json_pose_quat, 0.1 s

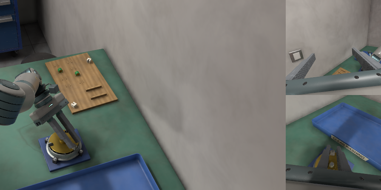R 484 -601 86, 21 -73 -65, -96 -29 1, 21. L 559 -12 463, 55 -83 -7, -83 -55 6, 128. Camera 18 -1344 1222, 51 49 -71, 77 -63 12
{"right": {"position": [0.484, -0.601, 0.086], "rotation": [0.253, 0.730, -0.540, 0.334], "gripper": 0.021}, "left": {"position": [0.559, -0.012, 0.463], "rotation": [0.340, 0.654, -0.330, 0.590], "gripper": 0.128}}

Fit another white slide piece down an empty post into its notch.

{"right": {"position": [0.501, -0.586, 0.115], "rotation": [0.240, 0.742, -0.523, 0.343]}, "left": {"rotation": [0.340, 0.654, -0.329, 0.590]}}
